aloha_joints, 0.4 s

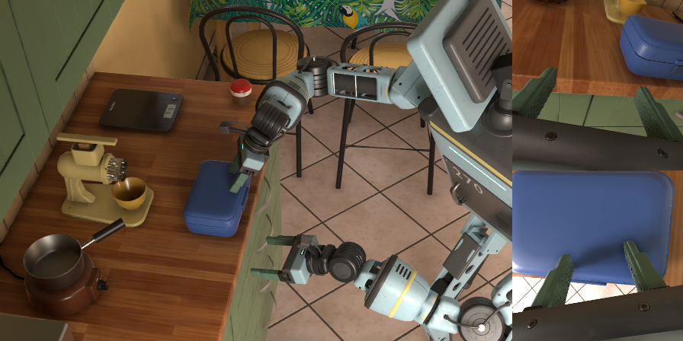R joints 74 68 -39 113 -124 95 63, 518 -445 90, 40 -23 -88, -51 -86 0, 59. L joints 75 -2 -62 77 -151 32 16, 587 -214 57, 54 -79 -29, -82 -57 1, 90. Torso joints 429. Camera 1207 772 1484, -38 -61 -70, -82 56 -4
[1.305, -0.042, -1.081, 1.353, -2.641, 0.557, 0.273, 0.82, 1.289, 1.180, -0.683, 1.966, -2.167, 1.657, 1.095, 0.54, 0.429]

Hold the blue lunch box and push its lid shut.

[1.307, -0.038, -1.081, 1.361, -2.636, 0.562, 0.272, 0.82, 1.099, 1.509, -0.626, 2.026, -1.989, 1.382, 1.032, 0.54, 0.429]
